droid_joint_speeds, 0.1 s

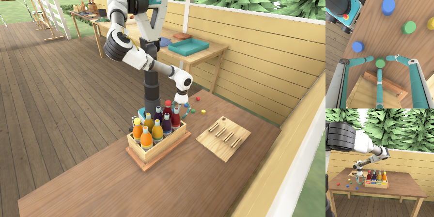R joints 73 29 -118 103 64 -60 77, 478 -80 15, 0 0 -100, 99 13 0, 45, tips 0 -29 200, 25 15 199, -25 14 200. Torso joints 486. Base. Camera 1005 -591 721, -62 44 -66, 57 82 2

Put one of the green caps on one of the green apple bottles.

[0.00, 0.00, 0.00, 0.00, 0.00, 0.00, 0.00, 0.76, 0.000, 0.030, 0.000, -0.022, -0.015, 0.001, 0.026, -0.015, 0.000, 0.000, 0.000, 0.000, 0.00]
